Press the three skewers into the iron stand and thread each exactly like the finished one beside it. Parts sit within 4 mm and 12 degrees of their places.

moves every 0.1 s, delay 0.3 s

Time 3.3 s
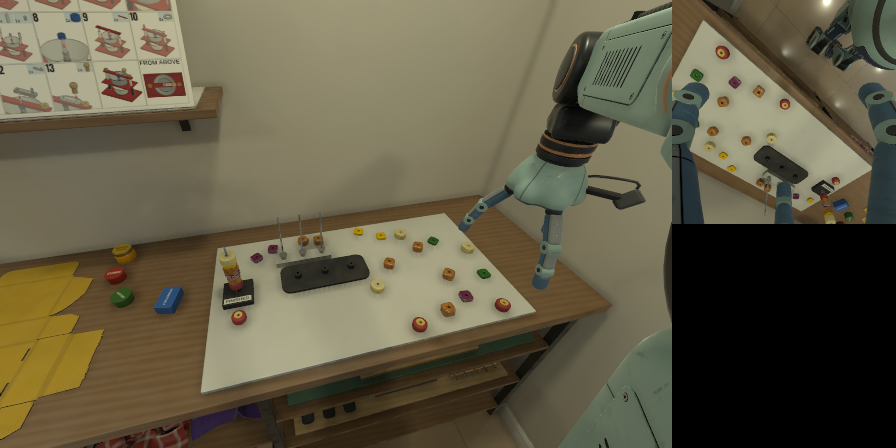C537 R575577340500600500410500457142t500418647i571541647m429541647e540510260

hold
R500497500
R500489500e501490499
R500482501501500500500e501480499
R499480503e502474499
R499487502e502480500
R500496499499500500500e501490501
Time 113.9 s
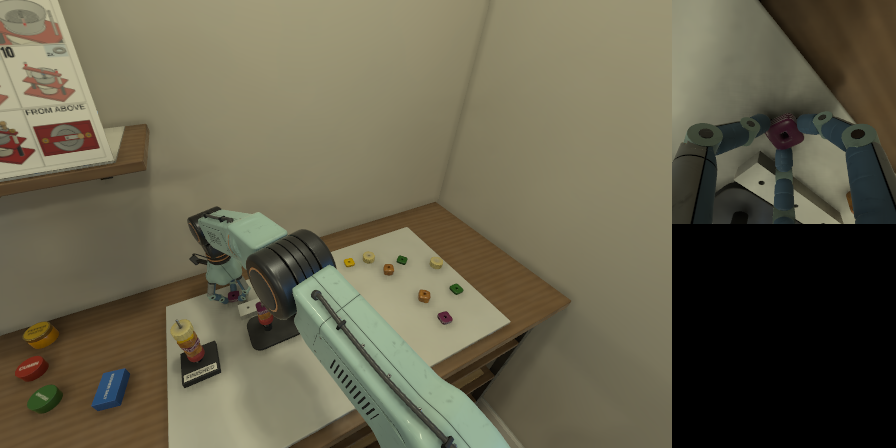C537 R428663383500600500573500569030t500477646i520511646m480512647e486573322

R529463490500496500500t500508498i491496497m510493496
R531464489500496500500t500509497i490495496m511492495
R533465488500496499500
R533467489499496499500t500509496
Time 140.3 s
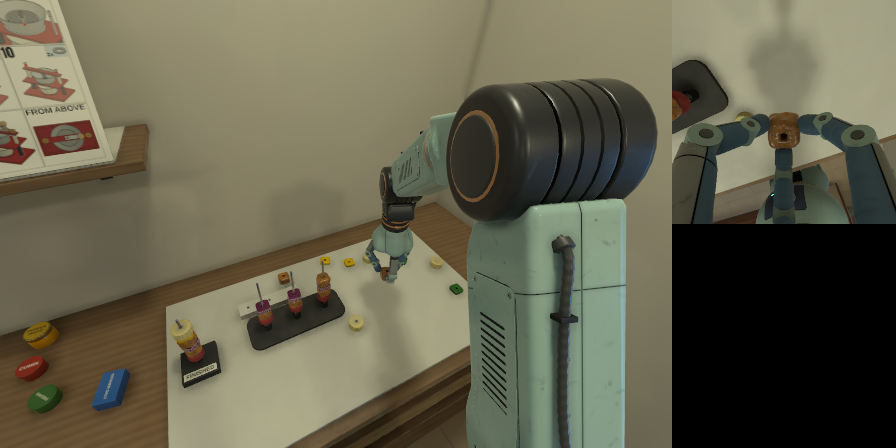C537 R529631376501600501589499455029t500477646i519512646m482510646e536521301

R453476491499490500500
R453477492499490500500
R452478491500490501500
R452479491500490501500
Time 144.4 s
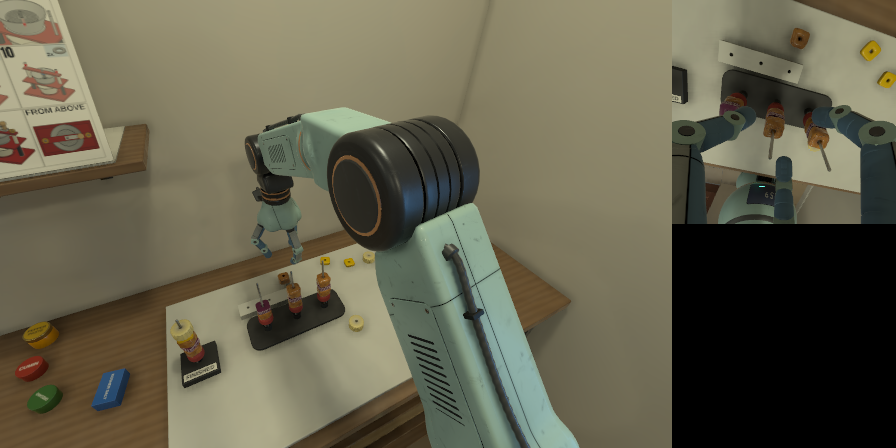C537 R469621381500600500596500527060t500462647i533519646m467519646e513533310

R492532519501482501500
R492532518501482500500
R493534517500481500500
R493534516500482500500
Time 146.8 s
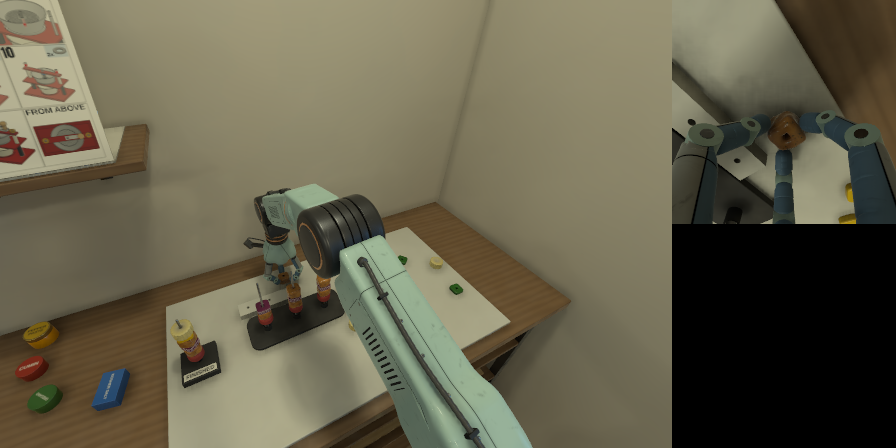C537 R462664399500600500565500576033t500478647i521513647m477513646e502566331

Rt500507496i490494495m509495495
Rm509495496
R499498500t500507497i491494496
R499486497m509495497
R499472493t500507497i491494496
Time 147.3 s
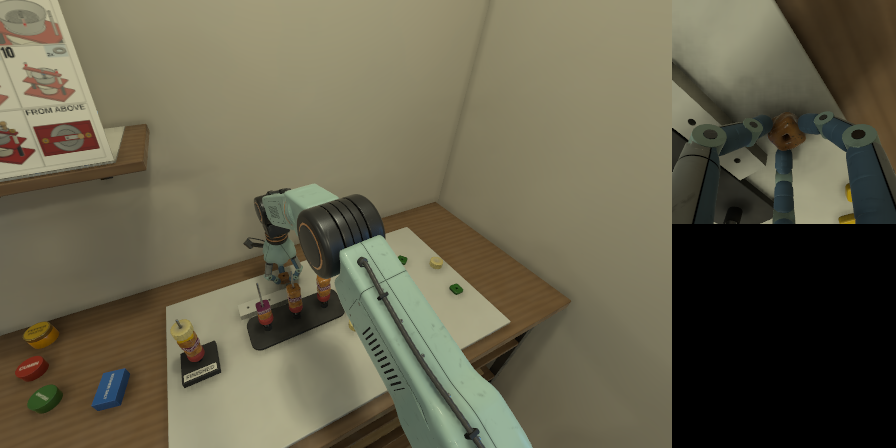C537 R462664399500600500565500576030t500480646i520512646m478513646e502566331

R499463483500499500500
R498458474500498500500m509495496
R497457470500497500500
R497457468500497499500
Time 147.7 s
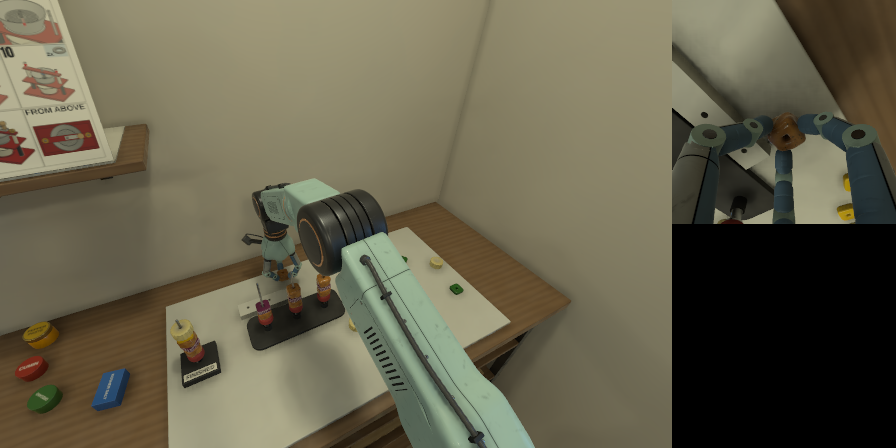C537 R461656397500600500565500576030t500480646i520512646m478512646e503557327

R496458467499497499500
R496459467499498500500
R496460466499498500500
R497459466499498500500
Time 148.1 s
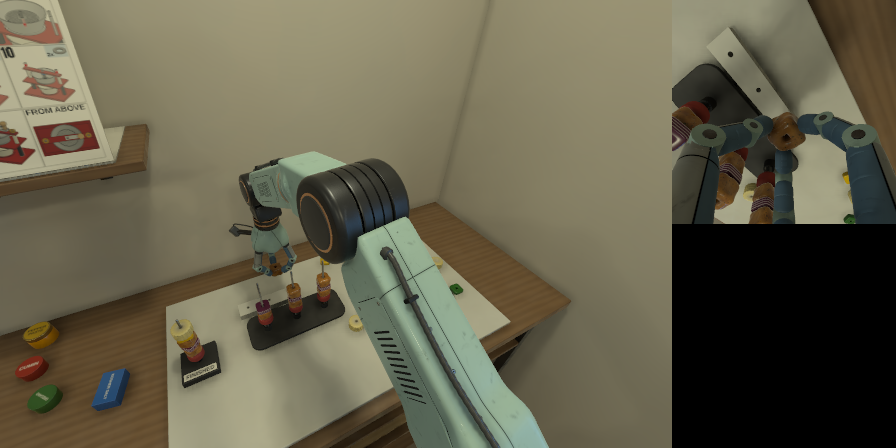C537 R460638384500600501561499579030t500480646i520512646m478512646e506541315

R497460466499497500500
R497462467
R497467471499498499500
R497473477
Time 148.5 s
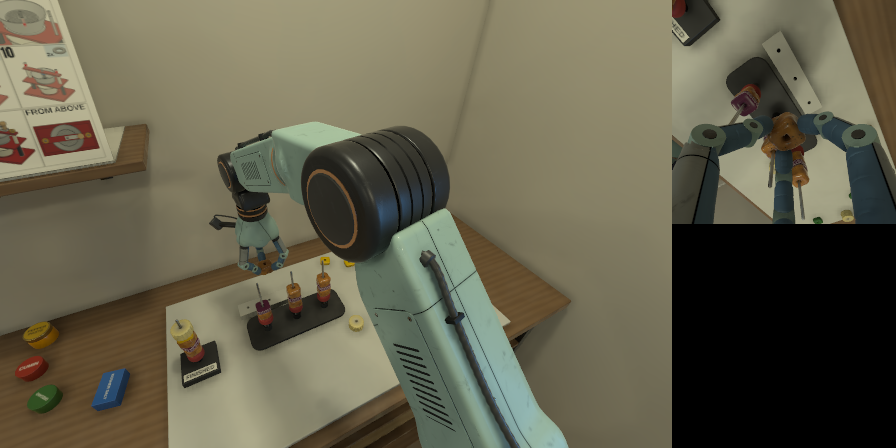C537 R458619369500600500559500581030t500480646i520512646m478512646e511529302

R498485488500499500500
hold
hold
hold
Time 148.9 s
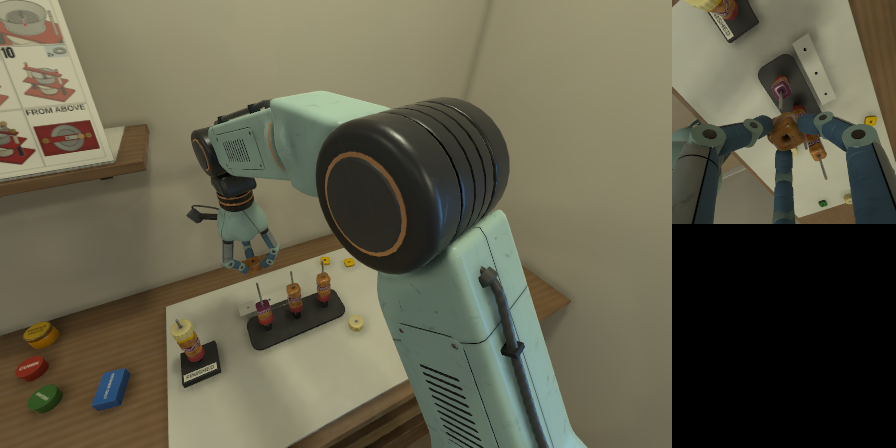C537 R457606358500600500556500583030t500480646i520512646m478512646e514523294

R500520501
R500537502
R499533502
R500523501
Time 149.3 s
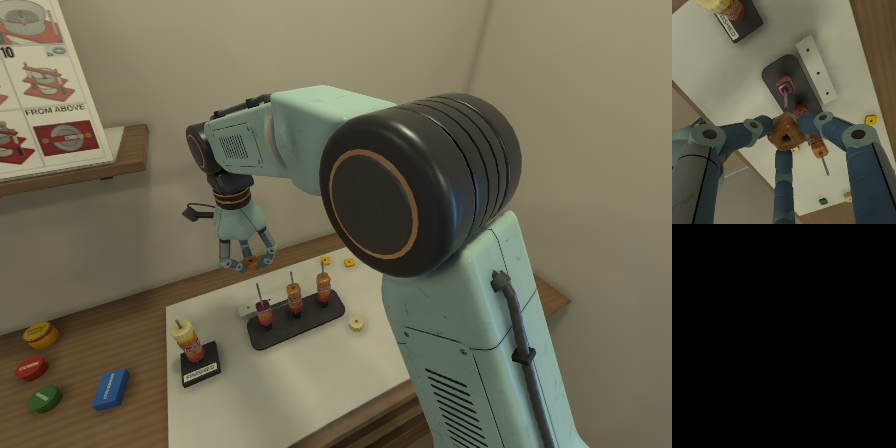C537 R456607358500600501556500583030t500480646i520512646m478512646e514524295

R500525499
R500531500
R500535501
R499532501
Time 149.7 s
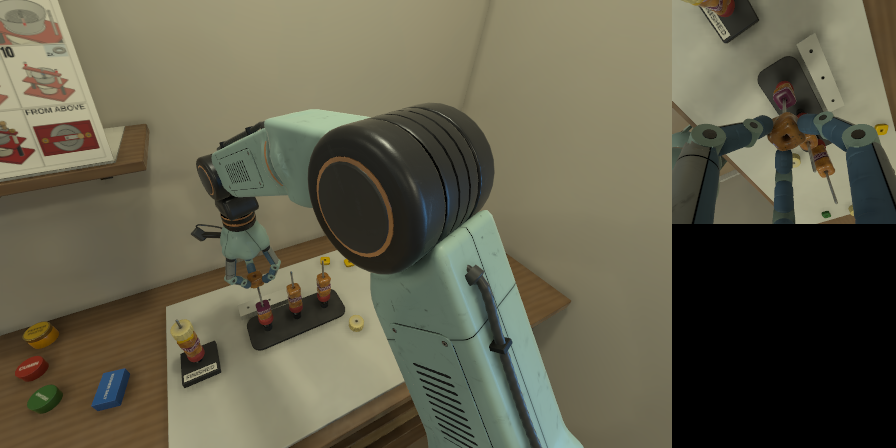C537 R457621358500600500556500583030t500480646i520512646m478512646e511526298

R499526500
R500517500
R500509500
hold
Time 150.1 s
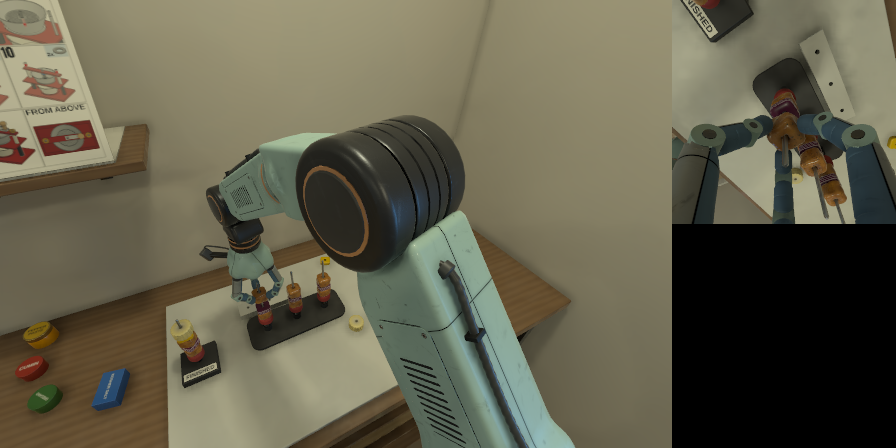C537 R457635358500600500556500583029t500480646i519512646m478512646e508530302

hold
Ri492493496
Rm509496497
Rt500498502i500498501m501500501
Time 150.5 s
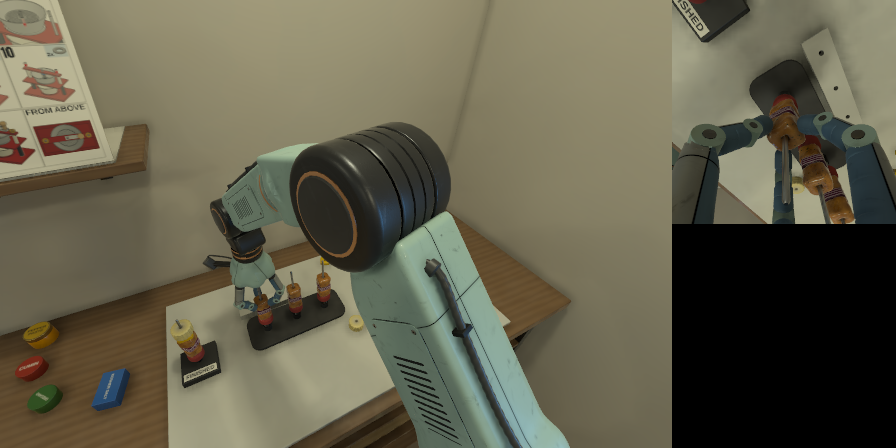C537 R457638358500600500556500583029t500480646i519512646m478512646e507531302

Rt500480506i518509506m483511506
Rt500457505i533519506m468519505
Rt500446499i540524502m455526500
Rt500462497i531519497m465520496
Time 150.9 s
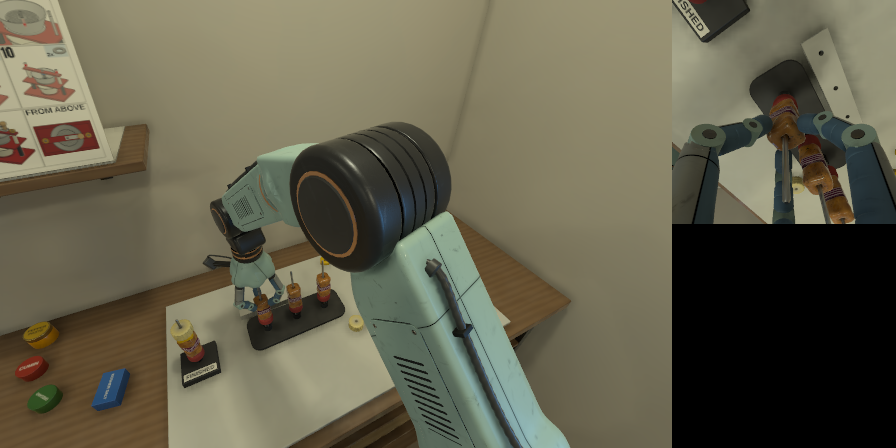C537 R457638358500600500556500583037t500475649i523512648m475514648e507530302

Rt500479495i524514494m479512495
Rt500491497
Rt500493497i508505497
hold
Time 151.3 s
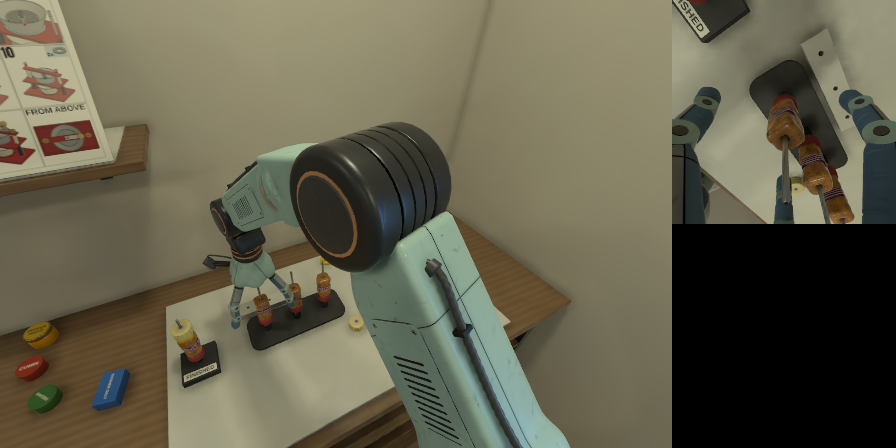C537 R457638358500600500556500583136t500423649i563536650m432539648e507530302

Rt500498499
R500498500t500507501i495497500m504497500
R500486500t500515501i490494500m510494500
R500471500m509495499
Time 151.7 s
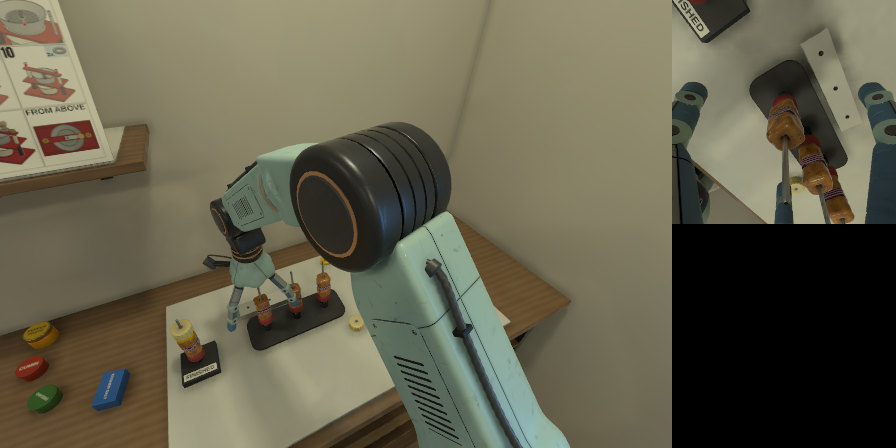C537 R457638358500600500556500583142t500416646i571541647m430541647e507530302

R500458499t500509499i491495499m508496499
R499451500t500505499i491495499m509495499
R495451506t500505500i491495500m510494500
R489459513t500505500i490494500m510494500
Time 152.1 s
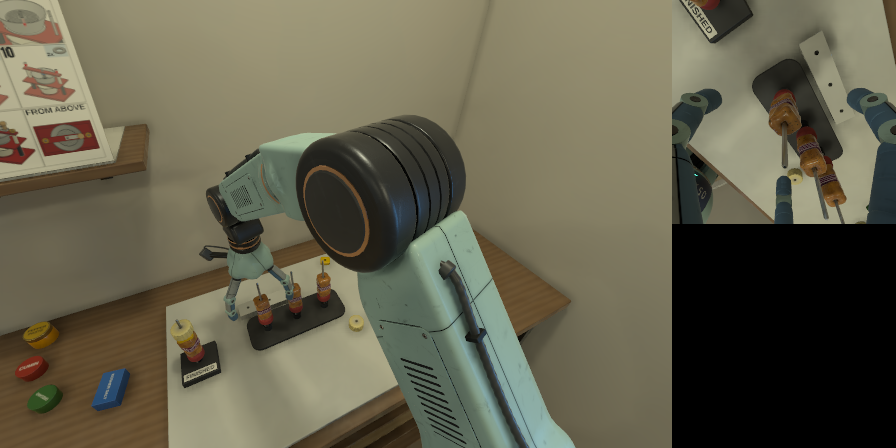C537 R457627358500600501556500583122t500431647i560535647m440535647e510527299

R478486521499501500500t500507500i489494500m511494500
R469513525t500508500i490494500m510494500
R466532523500501499500t500508500i490494500m510494500
R467538517t500508500i490494495m510494495
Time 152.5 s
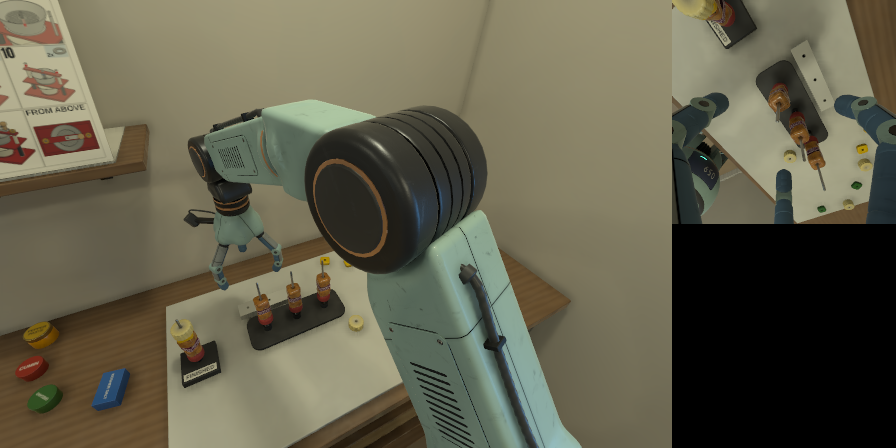C537 R451611363500600500556500583100t500438647i548528647m452528647e509528300

R468541512t500508500i490494492m510494492
R468541507501501501500t500509500i488493487m512493487
R466542503t500510497i495498494m505497494
R465541498t500512493i496498494m504498494
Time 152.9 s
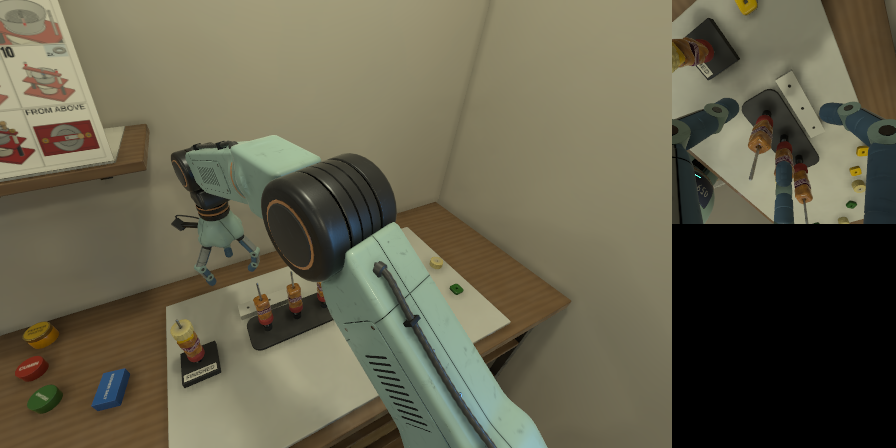C537 R437626371501600500557500582073t500448647i535520643m465520643e496544310

R465538492t500512490i498499497
R465535487500501501500t500511490i500500499m500500499
R463532479t500506498i496498498m504498498
R464526474t500498502i500500499m501500499
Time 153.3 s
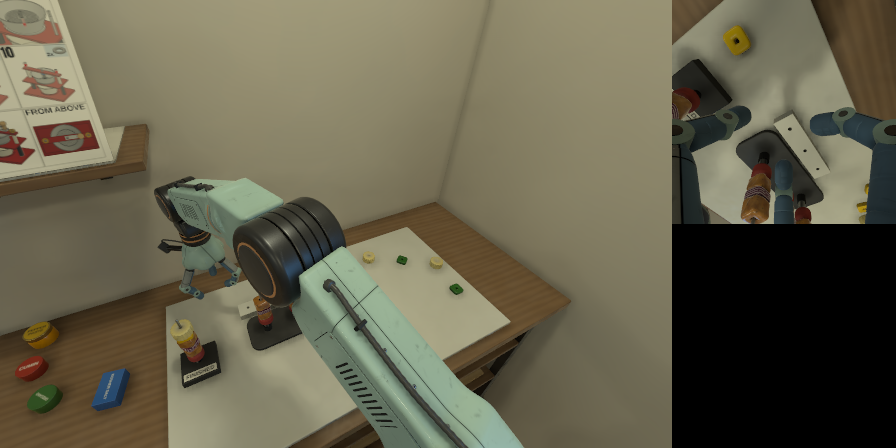C537 R422644370501600500558500581053t500462640i528516634m472516634e485560313

R470516473t500500499
R477510475i500499499m500500499
R489503486500501500500t500503497i496498498m503498498
R497501495t500501497i500500501m499500500
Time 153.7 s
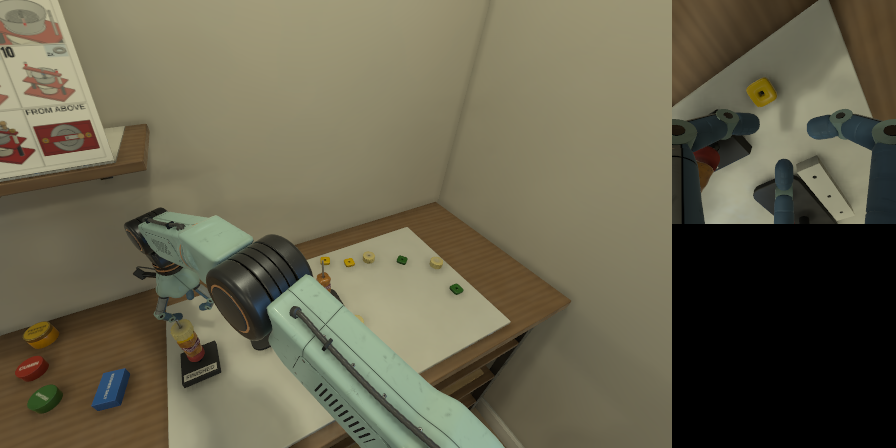C537 R407655360500600500559500581048t500466638i527516632m474516633e475571310

R500500500t500500499i501501501
Rt500500499
R500502501t500500499
R500514501
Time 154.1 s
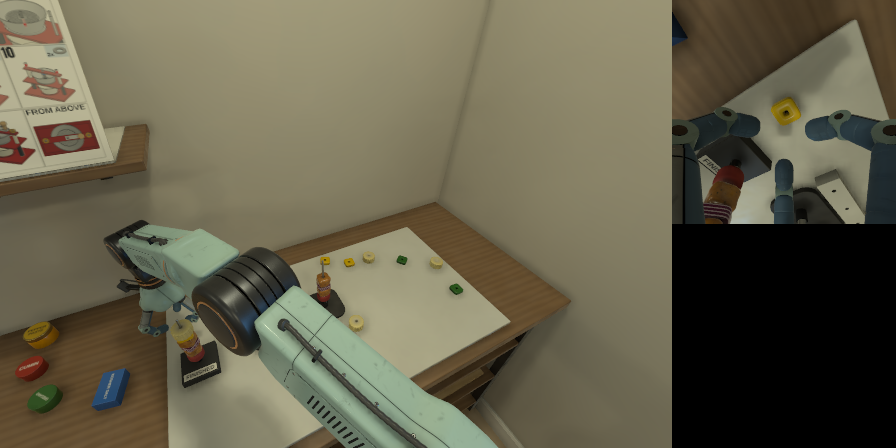C537 R404656356501600500559500580046t500468633i526515632m474515632e474572308

R500527501500499500500
R500530501
R500526500
R500518500
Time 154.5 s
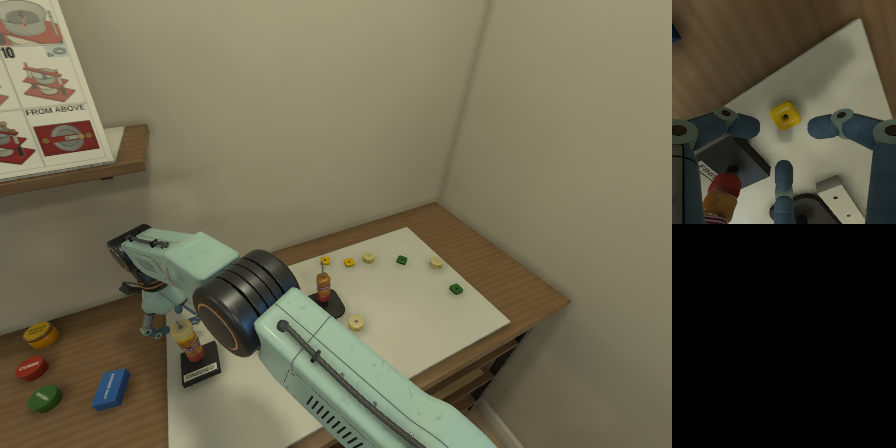C537 R404662356501600500559500581047t500468633i527516633m473516632e473576309

R500511500
R500505500
hold
hold
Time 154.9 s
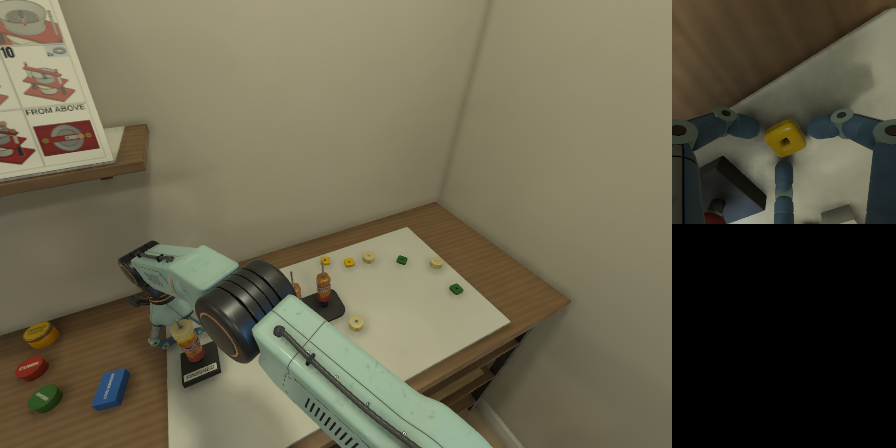C537 R404670356500600500559500581047t500468632i527516633m473516632e472580310

R500500500t500504500i496498500m504498500
R500500501
Rm504498500
Rt500506500i496497500m504498500
Ri496497500m504498500
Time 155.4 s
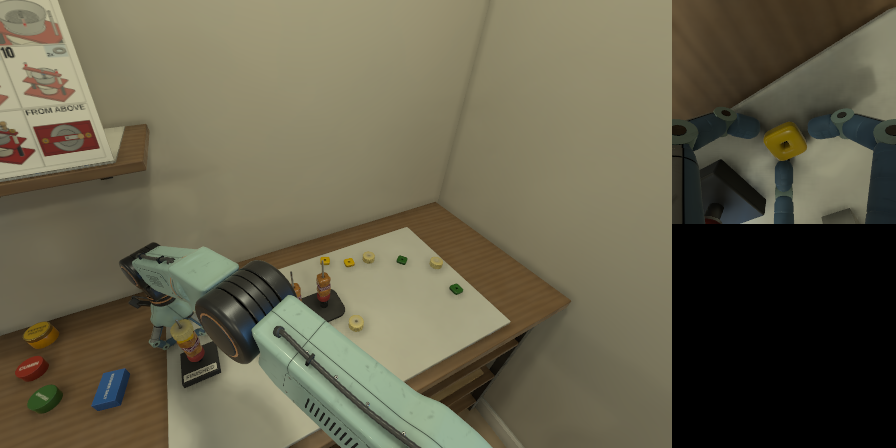C537 R404671356500600500559500581044t500470633i526515632m474515632e472580310

Rt500505500i496497500m504498500
Rt500500501i496498500m501499500
Rt500498500i499500500
Rt500501498i497498498m503497498
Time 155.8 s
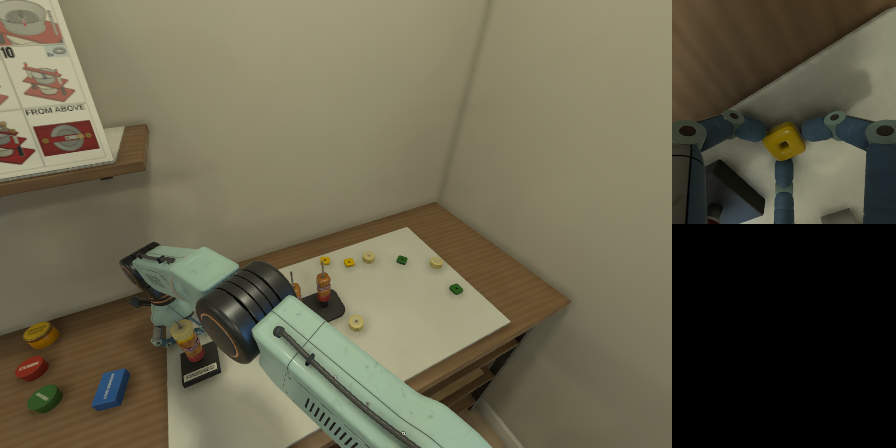C537 R404671356500600500559500581033t500476633i521512632m478513632e472580310

Rt500504497i495497496m507496496
Rt500503498i495498497m505497497
Rt500503499i495498498m505497498
R500498500
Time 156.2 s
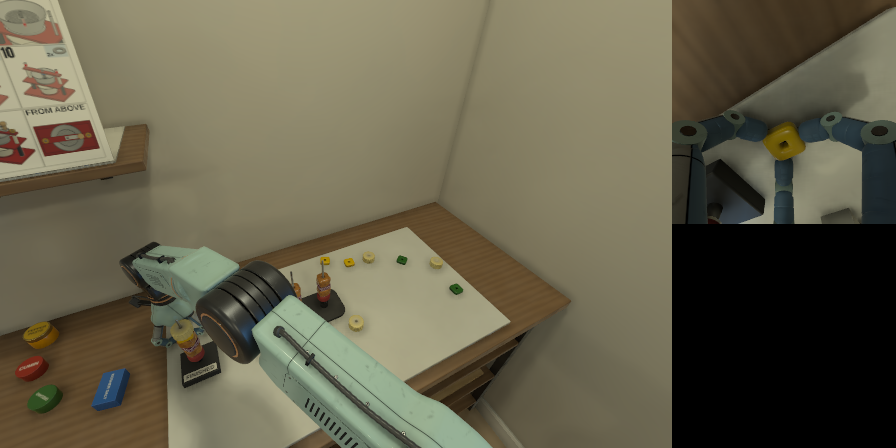C537 R404671356500600500559500581032t500475632i520511632m479512632e472580310

R502487503
R507474506t500503499
R516466512500499500500
R525464517
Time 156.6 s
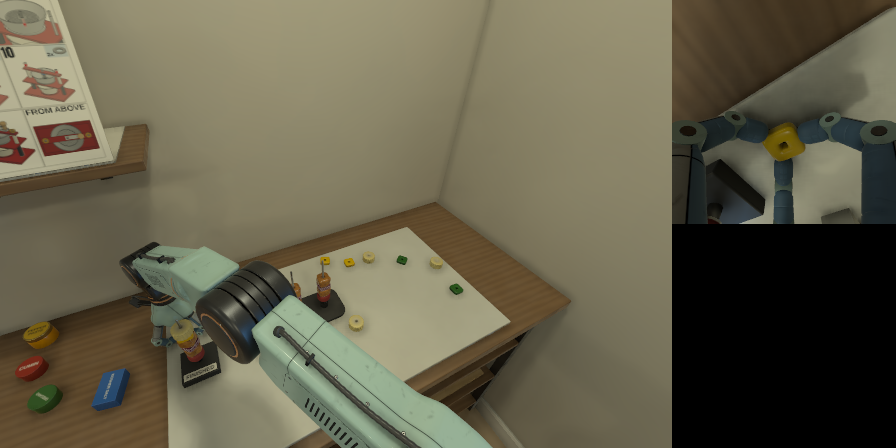C537 R404670356501600500559500581031t500476632i519511632m479511632e472579310

R530464518
R533465516500500500500
R536465512
R537465509500499500500
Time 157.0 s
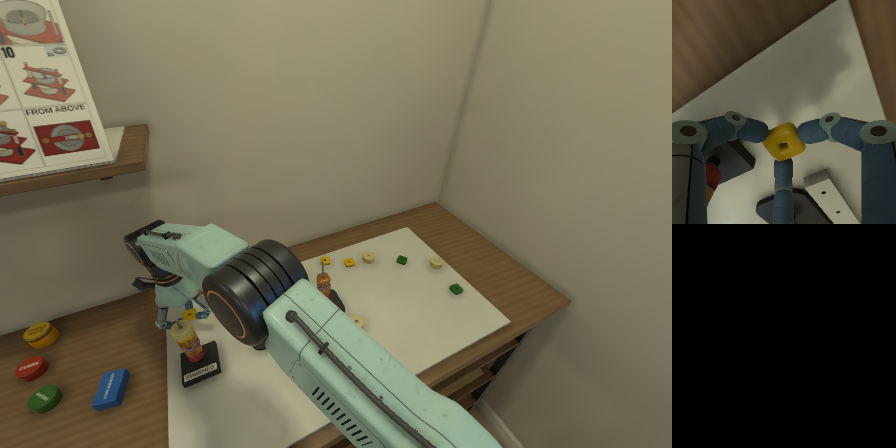C537 R412655363500600500558500581030t500476632i519511632m479511632e479566312

R538465505t500504498i495497498m506497497
R538467501i494497497m507497496
R538467496t500505498m508496496
R537468492500499499500
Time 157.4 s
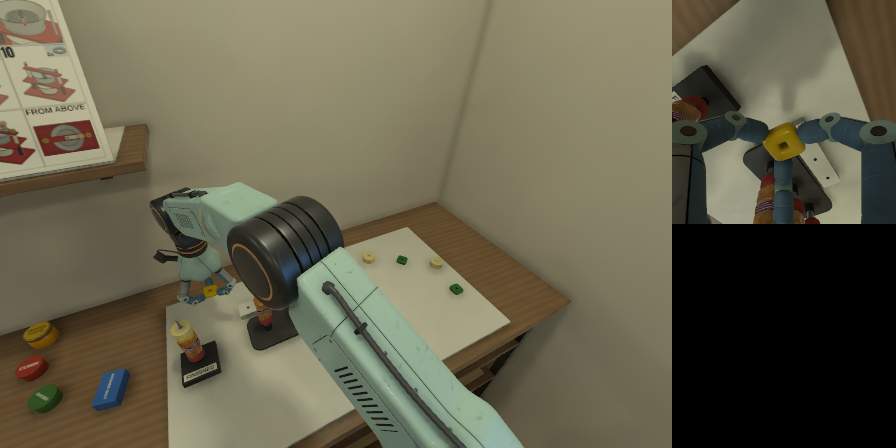C537 R428640367499600500557500582030t500476632i519511632m479511632e491549310

R537468488
R536470485i493497497
R530475483
R523481484
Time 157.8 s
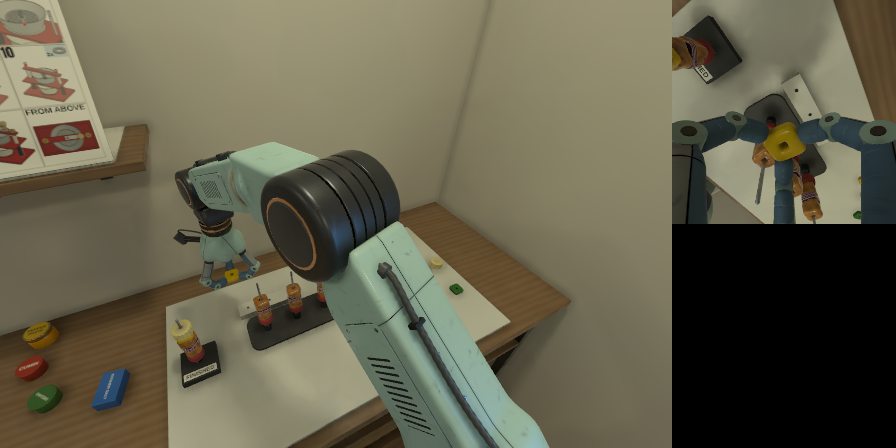C537 R445625365499600501557500582030t500477632i519511632m480511632e504533304

R513490490
Rt500503498i495497497m506497497
Rt500503499i495498498m505497498
Ri496498498
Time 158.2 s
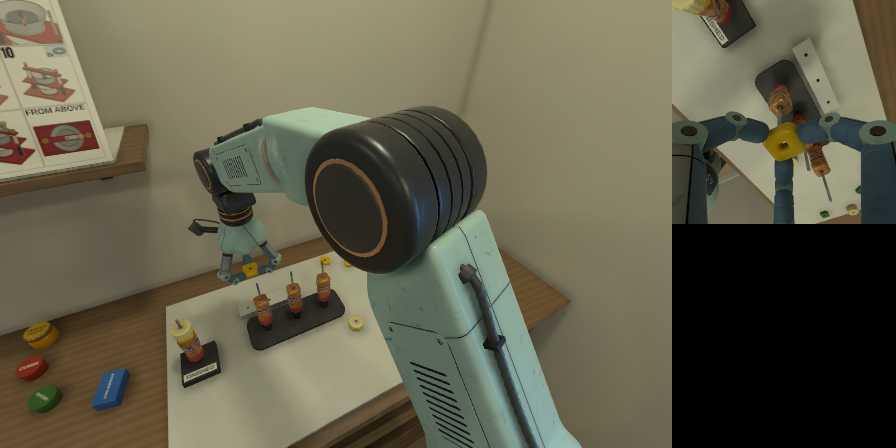C537 R457615358499600501557500582030t500477632i519511632m480511632e513524296

R500502500499499500500t500503499
R500514501500498500500
R500526502500498500500
R499526501
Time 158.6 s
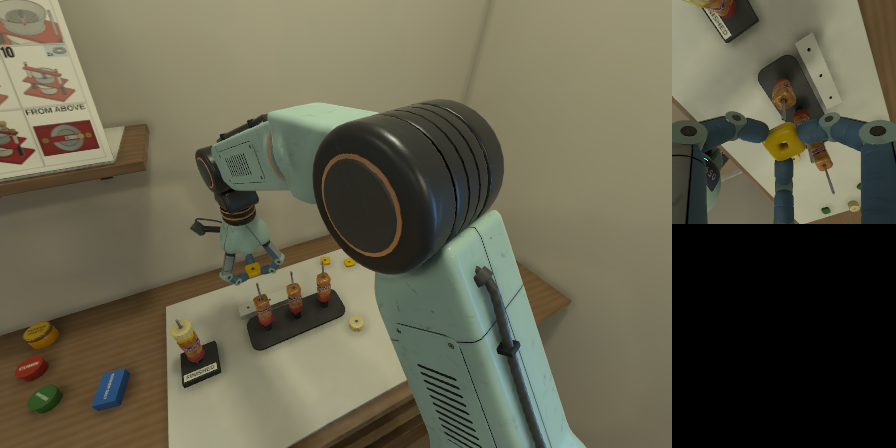C537 R457615358500600500556500583030t500476632i519511632m480511632e513525297

R499522501500499500500
R500527500
R500536501
R500530501
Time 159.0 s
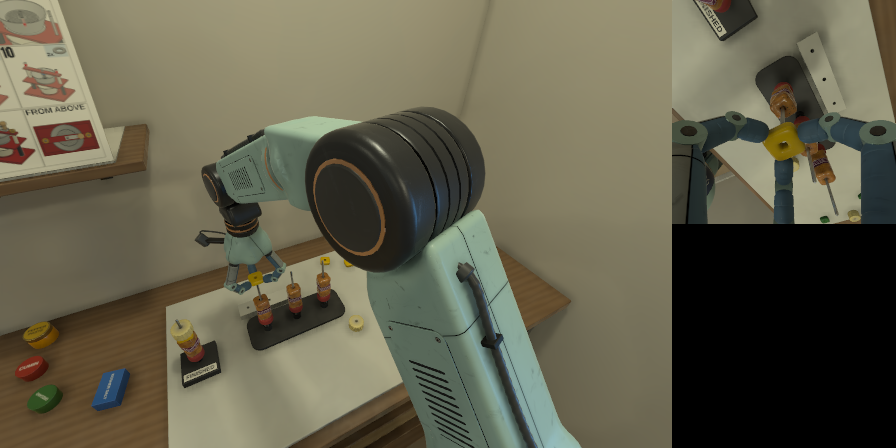C537 R457625359500600500554500584030t500476632i519511632m480511632e510527299

R500518501
R500509501t500504498i495498498m507497497
Rm507497496
Rt500505497i494498497m508497496
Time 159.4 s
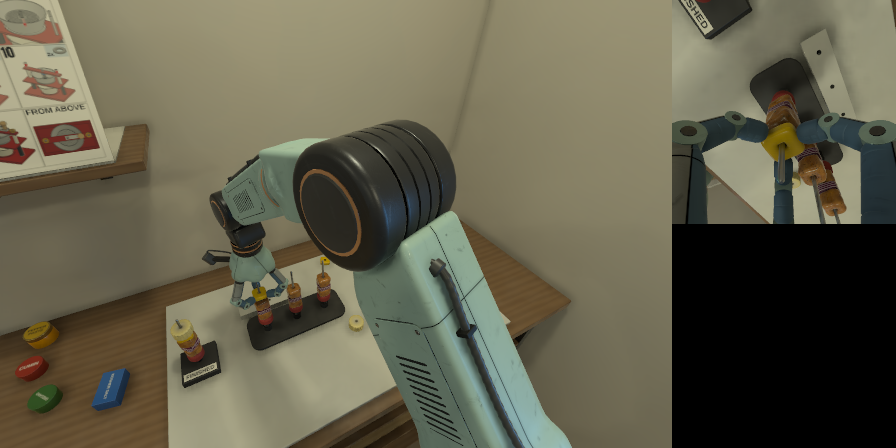C537 R457637358500600500554500584030t500476632i519510632m479511632e508531303

hold
Rt500504498i496498498m506497497
R499500501t500501499i499499499m502499499
Rt500499500i501500500m499500500
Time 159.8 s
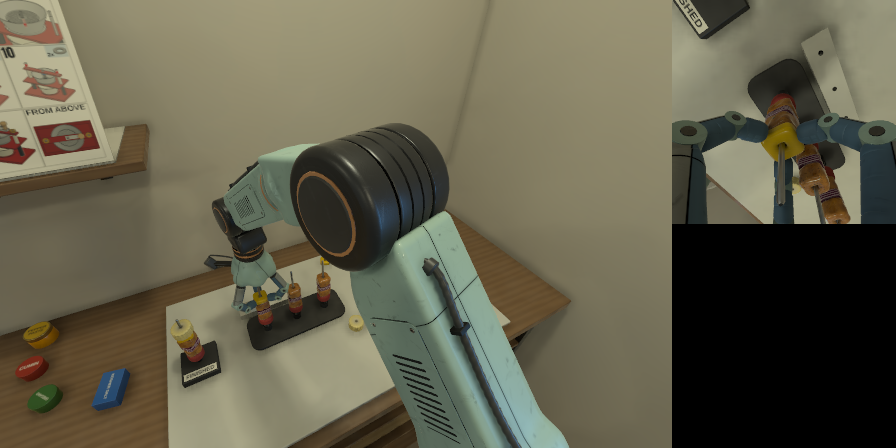C537 R457639359500600500554500584029t500476632i518510632m480511632e507531303

Rt500497500i503502500m497502500
R500497500t500495500i505503500m496503500
R500485500t500492500i508505500m493505500
R500471500t500495500m495503500
R500459499
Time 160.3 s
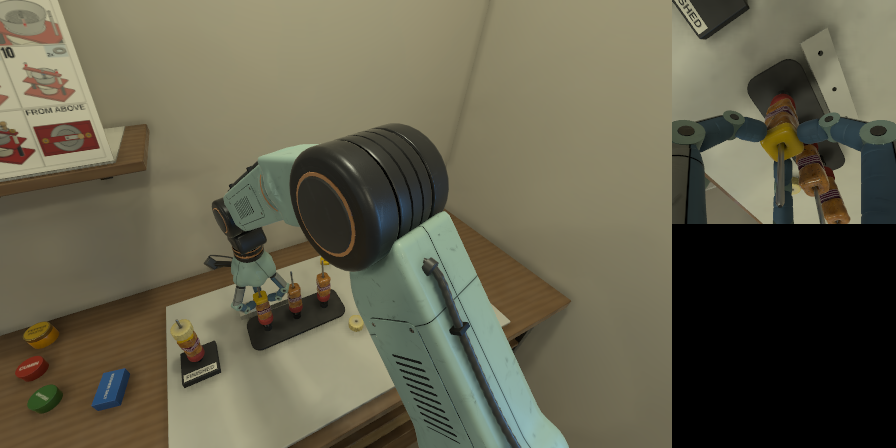C537 R457639359500600500554500584034t500473632i520511632m477512632e507531303

R502454502
R510462515500496500500
R518476530500491500500i500500501
R522493540500490499500t500501500
